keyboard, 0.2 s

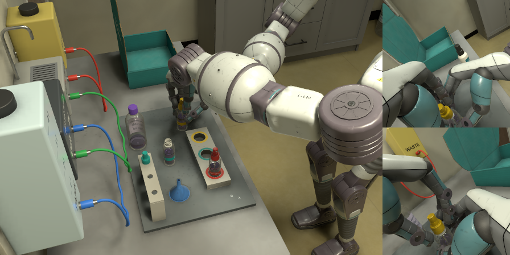R -40 836 977, -57 50 -65, -75 0 66, 25, tips 22 35 153, 30 81 154, 6 81 155. L -42 793 975, 0 100 -1, 40 -1 -92, 28, tips 21 -34 153, 30 -82 155, 5 -82 154. Base. Camera 901, -1 67 74, 100 2 0

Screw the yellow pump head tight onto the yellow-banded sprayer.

R> r1 e5 x15 L> f1 w1 q16 x1 middle 0 0 -1
